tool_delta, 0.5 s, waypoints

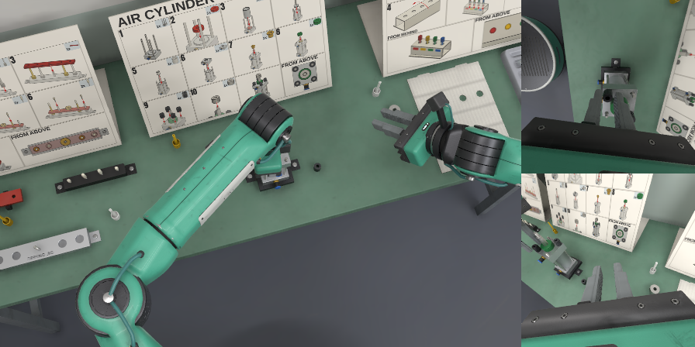R 230 1183 476, -65 57 51, 62 0 79, 19. L 3 1225 408, 0 100 0, -12 0 99, 19. Camera 1373, 0 95 30, 100 0 0

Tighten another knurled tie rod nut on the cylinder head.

R501499500499499501500 L500500500500500474481
